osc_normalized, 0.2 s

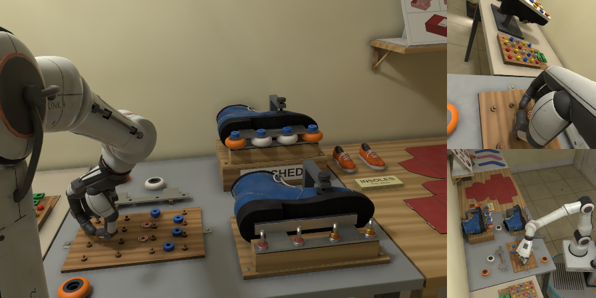R 526 200 28, 1 0 -100, 39 92 0, 0, tips 24 52 155, 26 80 157, 9 64 89, -15 61 79, -31 60 72. Base. Camera -110 -239 516, 90 20 -38, 19 -98 -5

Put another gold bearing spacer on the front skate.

[-0.006, -0.137, 0.108, 0.000, 0.000, -0.131, 0.99, 0.000, 0.000, 0.000, 0.000, 0.000, 0.000, 0.000, 0.000, 0.000, 0.000, 0.000, 0.000, 0.000, 0.000, 0.000, 0.000, 0.000, 0.000]
